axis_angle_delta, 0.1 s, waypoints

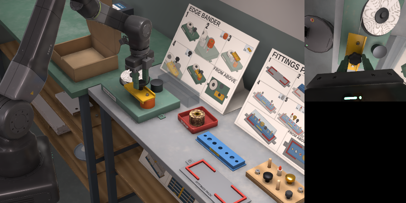R 536 289 108, 0 0 -100, 83 56 0, 40. Base. Camera 149 -1275 1095, 22 80 -55, 96 -28 -2

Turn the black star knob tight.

position: 0.1 0.0 0.0; rotation: 0.00 -0.01 -1.00 49.4; gripper: 3.0
base: 0.0 0.0 0.0
